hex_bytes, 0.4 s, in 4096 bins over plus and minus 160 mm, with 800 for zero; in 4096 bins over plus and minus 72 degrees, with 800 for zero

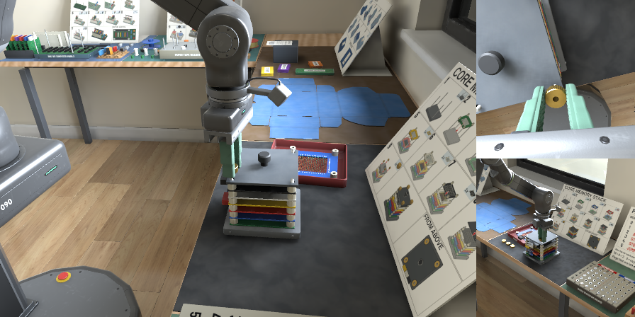R -25 349 575, -1 100 0, -32 0 -95, 23. Base. Camera 1241, -2 50 86, 100 4 0

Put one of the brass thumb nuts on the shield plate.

7FF80D86A802804AC2FFF800800800
